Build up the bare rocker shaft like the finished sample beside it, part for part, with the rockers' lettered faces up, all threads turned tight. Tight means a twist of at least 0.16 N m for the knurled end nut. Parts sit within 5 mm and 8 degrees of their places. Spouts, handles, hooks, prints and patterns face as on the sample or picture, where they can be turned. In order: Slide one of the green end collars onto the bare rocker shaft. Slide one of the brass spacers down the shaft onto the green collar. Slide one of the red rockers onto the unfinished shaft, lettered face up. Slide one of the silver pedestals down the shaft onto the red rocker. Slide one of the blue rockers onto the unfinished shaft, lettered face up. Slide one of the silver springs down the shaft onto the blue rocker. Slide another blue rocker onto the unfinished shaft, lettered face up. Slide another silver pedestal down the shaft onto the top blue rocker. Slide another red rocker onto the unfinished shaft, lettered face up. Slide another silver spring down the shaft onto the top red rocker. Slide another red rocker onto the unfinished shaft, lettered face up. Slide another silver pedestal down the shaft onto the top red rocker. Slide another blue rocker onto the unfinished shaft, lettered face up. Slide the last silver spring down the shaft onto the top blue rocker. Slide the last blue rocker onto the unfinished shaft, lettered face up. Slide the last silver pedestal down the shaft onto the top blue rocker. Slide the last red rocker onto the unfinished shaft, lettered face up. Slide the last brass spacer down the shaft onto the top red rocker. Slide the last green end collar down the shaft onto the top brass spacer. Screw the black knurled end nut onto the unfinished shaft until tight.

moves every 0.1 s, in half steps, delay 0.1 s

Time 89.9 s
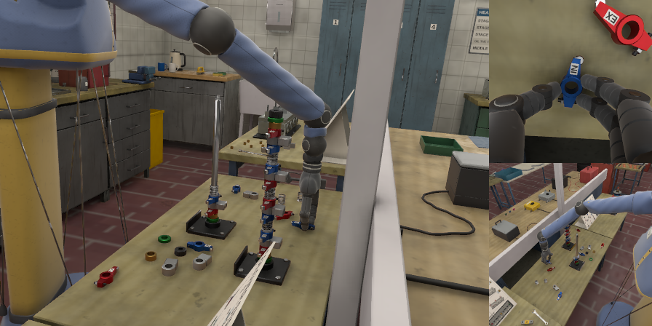C516 R557644586500600500528500596023t500476678i515523680m485520678e474497548

Rt500509497i500490497m500495499
hold
Rm500496499
hold
hold
R498488501
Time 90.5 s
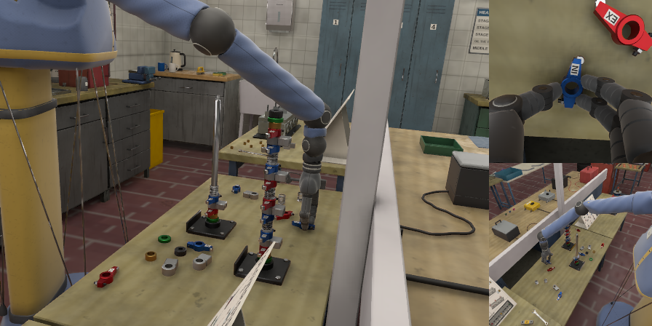C516 R557645586500600500528500596021t500477676i515523678m485519677e474497548

R496478502
R491462500500498500500
R481446498500492500500
R467422497500482500500
R453402495501472502500e490434431
